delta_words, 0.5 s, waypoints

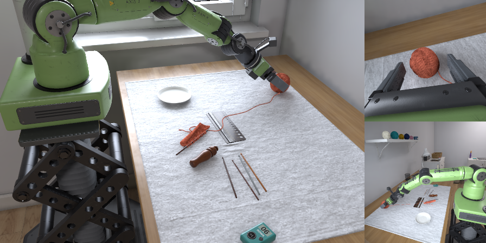R 337 533 1058, 76 63 14, 18 0 -98, 94. Camera 584, 0 56 83, 100 0 0

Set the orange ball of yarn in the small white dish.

R right 15 down 12 away 2 tipaway 0
